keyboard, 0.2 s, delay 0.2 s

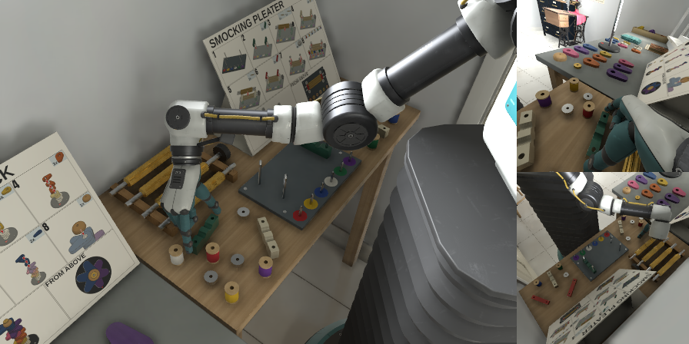R -88 756 580, 34 92 -16, -44 0 -90, 67, tips 15 -9 124, 15 103 124, 6 43 74, -10 41 66, -21 39 59. Base. Camera 789, 2 71 70, 100 -3 0

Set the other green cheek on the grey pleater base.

> f1 x3 thumb 0 4 1 index 0 -5 1
